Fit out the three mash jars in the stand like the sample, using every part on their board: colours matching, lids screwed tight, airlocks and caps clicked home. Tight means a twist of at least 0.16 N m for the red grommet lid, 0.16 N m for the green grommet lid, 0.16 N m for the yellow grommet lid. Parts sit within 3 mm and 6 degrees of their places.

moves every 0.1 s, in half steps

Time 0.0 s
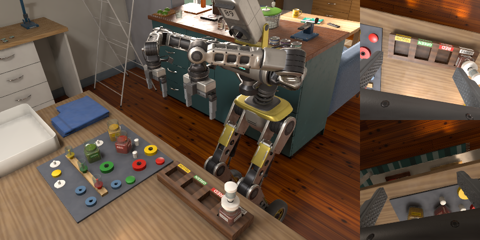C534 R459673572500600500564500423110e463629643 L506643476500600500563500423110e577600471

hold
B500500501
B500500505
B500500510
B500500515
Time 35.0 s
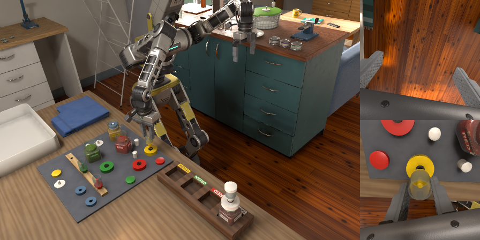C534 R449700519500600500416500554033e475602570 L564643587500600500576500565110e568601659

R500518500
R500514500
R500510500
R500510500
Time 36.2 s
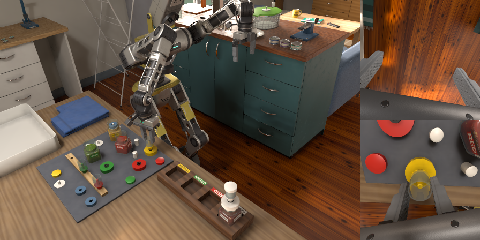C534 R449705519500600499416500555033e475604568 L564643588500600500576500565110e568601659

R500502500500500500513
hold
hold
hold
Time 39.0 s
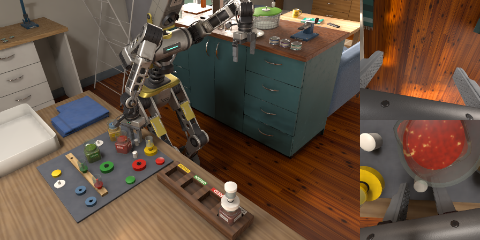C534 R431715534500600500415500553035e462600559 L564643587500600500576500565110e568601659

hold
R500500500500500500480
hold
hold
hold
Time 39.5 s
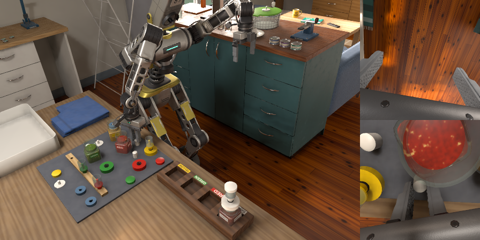C534 R431715534500600500415500553020e462600559 L564643587500600500576500565110e568601659

R500494500500500500494
R500478500
R500454500500498500500
R500422500500492500500
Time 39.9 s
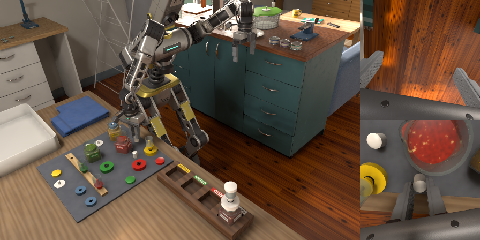C534 R431710534500600499415500552020e463597563 L564643587500600500576500565110e568601659

R507402494502488501500
R524408480502484501500
R545432463502480501500
R566464446500478500500
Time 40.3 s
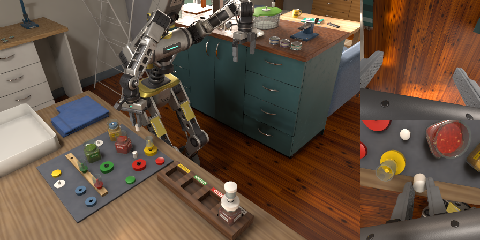C534 R438690528499600500408499540020e470591576 L564643587500600500576500565110e568601659

R573490438500480500500
R557508451500484500500
R535512470499490497500
R516508488499496497500
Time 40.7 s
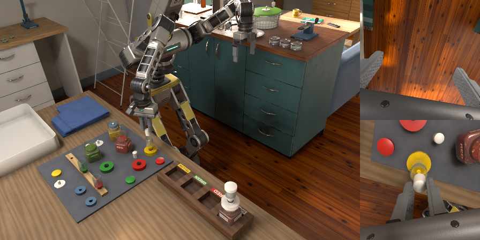C534 R449691519500600500405500530020e474596575 L564643587500600500576500565110e568601659

hold
hold
hold
R498516499
R496530498
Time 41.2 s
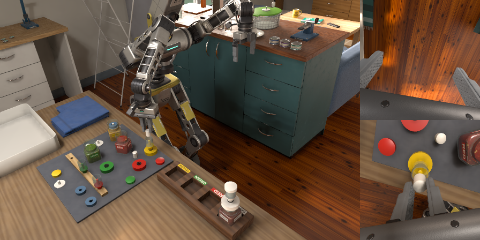C534 R449692519500600500405500530020e474597574 L564643587500600500576500565110e568601659

R496534498e494510480
R500532500e495508482
R500524500
R500516500
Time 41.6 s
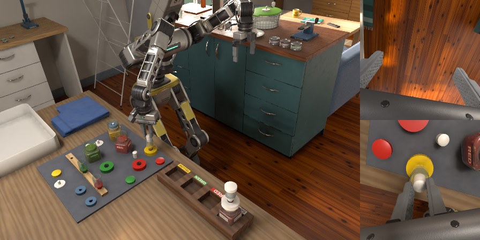C534 R449699519500600500405500530020e473599570 L564643587500600500576500565110e568600659

R500510500
R500506500
hold
R500500500500500500510
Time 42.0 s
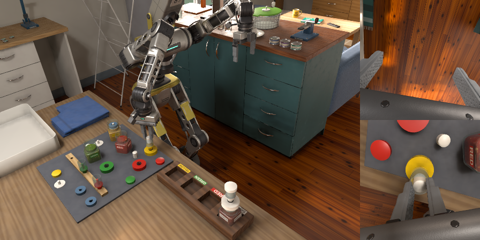C534 R449701519500600500405500530020e473600569 L564643587500600500576500565110e568600659

R500500500500500500508
hold
hold
R500498500
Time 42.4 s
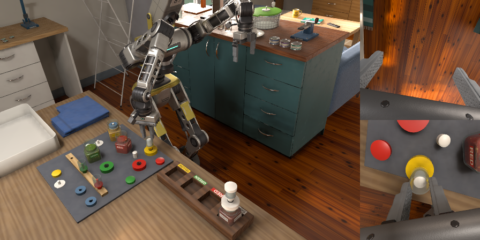C534 R449701519500600500405500530028e473600569 L564643587500600500576500565110e568600659

R496482498
R485466495
R447462485500498500503
R409468473500496500508
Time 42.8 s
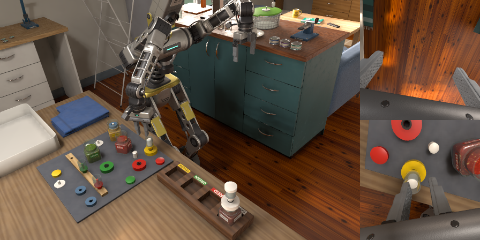C534 R441694516500600500404500529036e470597569 L564643587500600500576500565110e568600659

R386480467500492500500
R379490466500486500509
R378494465500482500500
R376498465499482502509
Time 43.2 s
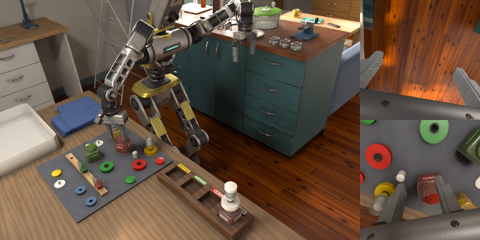C534 R418692510501600500402500520045e453596557 L564643587500600500576500565110e568600659

R376500465499480502500e404510455
R376500465500478500500
R376500465500478500500
R378500464499480502500
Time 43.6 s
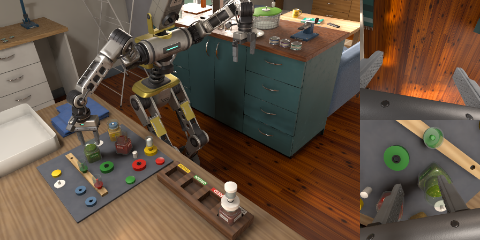C534 R390692502501600500400501504054e431600548 L564643587500600500576500565110e568601659

R378504464499480502500
R378512465499478502500
R381528467500478500500
R390544467498480499500
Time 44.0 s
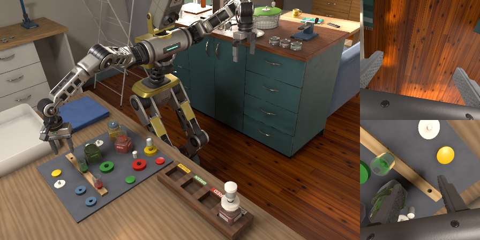C534 R363695495500600501401500488054e409612543 L564643587500600500576500565110e568601659

R412564472497480501500
R438578481499482502500
R466570487499486502500
R485554494497492501500
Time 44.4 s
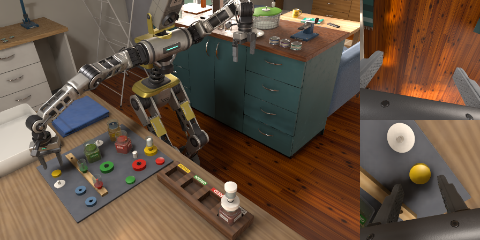C534 R348711490500600501403500474054e394632542 L564643587500600500576500565110e568601659

R498530495498496499500
hold
hold
hold
hold
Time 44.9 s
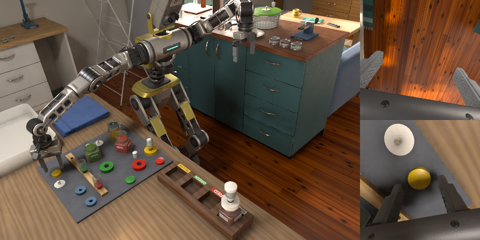C534 R348713490500600500404500473054e392636543 L564643587500600500576500565110e568601659

R502514501
R504528502
R501532503498500499500e507522494
R500526500
